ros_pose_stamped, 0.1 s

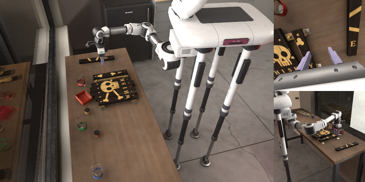R 689 -218 106, -1 1 -100, 13 -99 -1, 57. Base. Camera 568 1154 1073, -7 -72 -69, -100 10 0
pose: {position: {x: 0.6892, y: -0.2177, z: 0.1060}, orientation: {x: -0.998, y: -0.065, z: 0.003, w: 0.007}}
gripper: {position: 0.0572}
base: {forward: 0.0000, left: 0.0000, turn_left: 0.000}

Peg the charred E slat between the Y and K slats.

pose: {position: {x: 0.7090, y: -0.2731, z: 0.1049}, orientation: {x: -0.998, y: -0.063, z: 0.002, w: 0.006}}
base: {forward: -0.0001, left: 0.0000, turn_left: 0.000}
